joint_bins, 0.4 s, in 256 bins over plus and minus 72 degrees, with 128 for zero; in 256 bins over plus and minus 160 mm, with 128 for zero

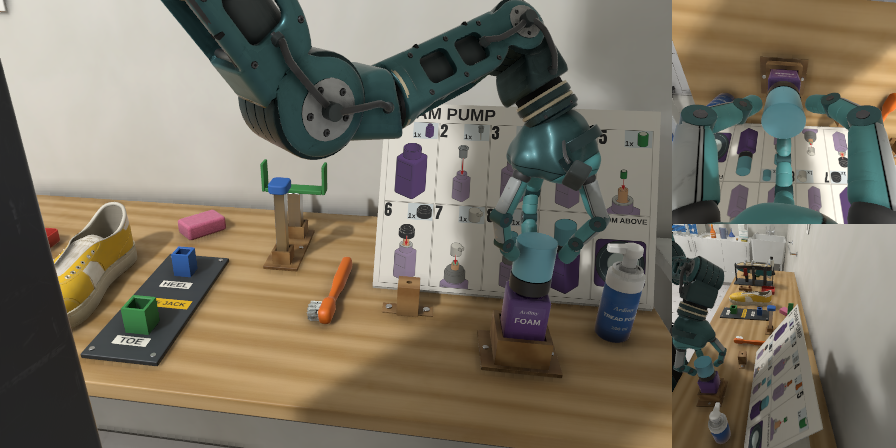R joints 43 27 77 -37 -90 -115, 382 -368 168, -1 1 -100, 38 92 0, 54, tips 0 -35 152, 31 18 152, -30 18 152. Torso joints 840. Base. Camera -249 -270 482, 88 21 -44, 23 -97 -1

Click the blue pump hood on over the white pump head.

128 129 134 128 123 124 95 128 128 128 128 128 128 128 128 128 128 128 128 128
